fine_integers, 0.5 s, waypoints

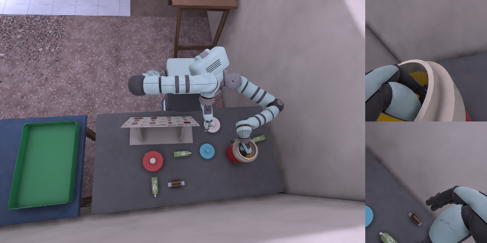R 405 -1 385, 0 0 -100, 100 0 0, 81, tips 13 -10 103, 18 89 104, 3 90 105. L 550 260 133, 23 -14 -96, -75 -65 -9, 0, tips 14 -32 105, 14 -47 105, 6 -38 53. Base. Camera 670 -212 1172, -31 12 -94, 8 99 10
40538,-139,38455,22178,22204,-42,8060,1261,-1034,10330,1783,8897,10428,339,8962,10528,55020,26030,13282,27940,-13000,4237,0,1368,-3151,10458,1350,-4687,10542,552,-3791,5310,0,0,0

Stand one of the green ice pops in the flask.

40501,-148,38467,22181,22205,-27,8060,1258,-1031,10331,1785,8896,10429,337,8961,10529,55447,25434,13006,27548,-12756,5201,0,1543,-4375,10045,1526,-3590,10106,550,-3794,5305,-2,2,2
